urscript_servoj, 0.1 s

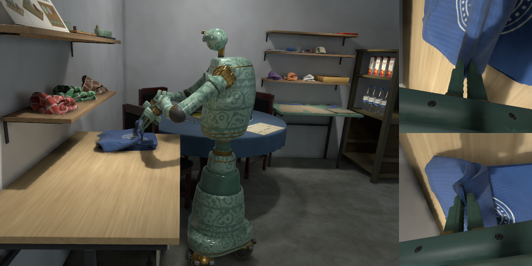R joints 45 36 -59 107 48 -84 -15, 542 -150 935, 62 11 -77, -76 -12 -63, 7. L joints 55 21 -76 104 52 -113 30, 505 74 934, 62 10 -78, -77 -13 -63, 7. Torso joints 388. Base. Camera 249 1855 1397, -5 -96 -26, -100 4 5
servoj([0.7936, 0.6237, -1.0293, 1.8595, 0.8309, -1.4682, -0.2565]) # right
rq_move(239) # right
servoj([0.9619, 0.3689, -1.3285, 1.8214, 0.9109, -1.9702, 0.5291]) # left
rq_move(238) # left
set_torso([0.388])
set_base([0.000, 0.000, 0.0000])

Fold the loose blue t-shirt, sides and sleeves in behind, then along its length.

servoj([0.8438, 0.6108, -1.0099, 1.8615, 0.9091, -1.5351, -0.2535]) # right
rq_move(242) # right
servoj([0.9943, 0.3691, -1.2836, 1.8320, 0.9825, -2.0167, 0.5152]) # left
rq_move(243) # left
set_base([0.000, 0.000, 0.0002])
